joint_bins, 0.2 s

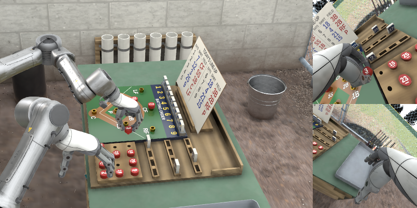R joints 82 88 -35 111 -88 97 -135, 493 -303 1190, 0 0 -100, 100 0 0, 104, tips 9 -10 133, 25 112 135, 7 113 135, -11 113 131. L joints 76 60 -70 117 55 -78 78, 675 169 949, -2 0 -100, -100 0 2, 22, tips 15 -31 134, 25 -70 135, 6 -69 135, -11 -44 65. Torso joints 622. Base. Camera 474 -1216 2039, 18 80 -57, 98 -18 5

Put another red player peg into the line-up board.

128 128 128 128 128 128 128 255 128 128 128 128 128 128 128 128 128 128 128 128 124 142 133 123 142 136 110 19 128 127 128 128 128 128 128 129 127 128 127 126 128 128 128 128
